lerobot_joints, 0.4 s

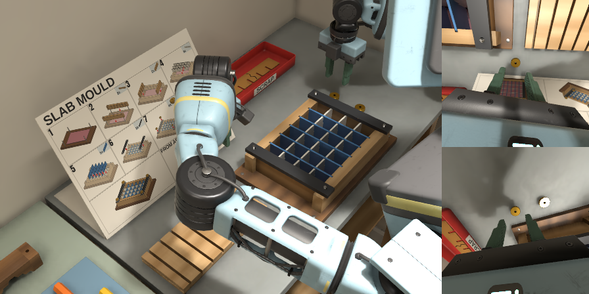R joints 119 38 -82 78 88 -98 -54, 602 -265 79, -1 0 -100, -100 -7 1, 42. L joints 127 24 -94 73 -83 91 46, 608 148 90, 0 -1 -100, 4 100 -1, 42. Torso joints 376. Base. Camera -92 717 971, 55 -46 -70, -66 -75 -2
{"right_j1.pos": 118.9, "right_j2.pos": 38.2, "right_j3.pos": -82.0, "right_j4.pos": 77.8, "right_j5.pos": 88.4, "right_j6.pos": -98.1, "right_j7.pos": -54.4, "right_grip.pos": 38, "left_j1.pos": 126.9, "left_j2.pos": 24.2, "left_j3.pos": -93.7, "left_j4.pos": 72.8, "left_j5.pos": -82.6, "left_j6.pos": 91.1, "left_j7.pos": 46.3, "left_grip.pos": 38, "t1.pos": 375.6, "forward.pos": 0.0, "left.pos": 0.0, "turn_left.pos": 0.0}

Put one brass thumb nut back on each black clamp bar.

{"right_j1.pos": 116.0, "right_j2.pos": 38.7, "right_j3.pos": -82.4, "right_j4.pos": 78.8, "right_j5.pos": 86.5, "right_j6.pos": -95.1, "right_j7.pos": -65.5, "right_grip.pos": 38, "left_j1.pos": 124.2, "left_j2.pos": 24.2, "left_j3.pos": -95.3, "left_j4.pos": 73.3, "left_j5.pos": -84.2, "left_j6.pos": 88.0, "left_j7.pos": 69.6, "left_grip.pos": 38, "t1.pos": 375.6, "forward.pos": -0.1, "left.pos": 0.0, "turn_left.pos": 0.0}
